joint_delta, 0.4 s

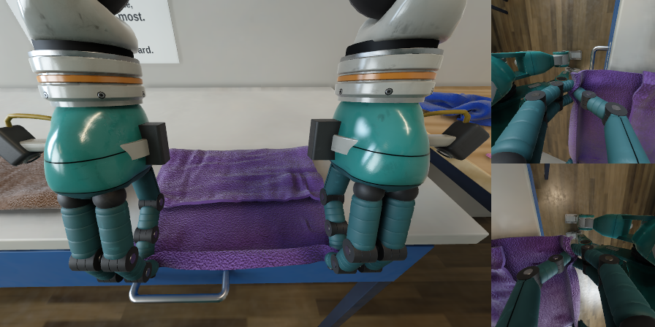R joints 83 47 -87 114 98 -77 -100, 292 -99 861, -32 -1 -95, -95 -1 32, 0, tips 0 -11 144, 12 3 147, -12 4 146. L joints 89 49 -95 116 -79 70 80, 286 105 861, -31 0 -95, 95 -1 -31, 0, tips 0 9 145, 12 -5 147, -12 -5 147. Torso joints 487. Base. Head 0 39. Camera 194 0 1055, 78 0 -63, 0 -100 0

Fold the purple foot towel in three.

R517508512511502493517500t500522488i500480489m500482490 L516511508510497507502500t500476487i500521489m500519489 E499500
